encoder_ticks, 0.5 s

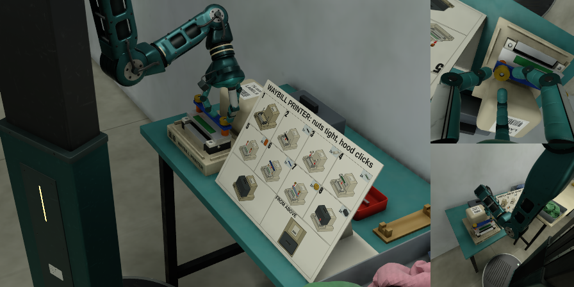R joints 16 -1 108 -42 -111 -90, 326 -146 151, 2 -1 -100, 50 86 0, 39, tips 0 -28 152, 24 14 153, -24 14 153. Torso joints 828. Base. Camera -842 -956 994, 68 49 -55, 59 -81 0
2235,2037,3272,1568,789,1026,39,0,-28,152,24,14,153,-24,14,153,828,0,0,2048

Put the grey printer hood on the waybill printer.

2238,2094,3417,1522,773,888,44,0,-30,152,26,15,153,-26,15,153,828,0,0,2048
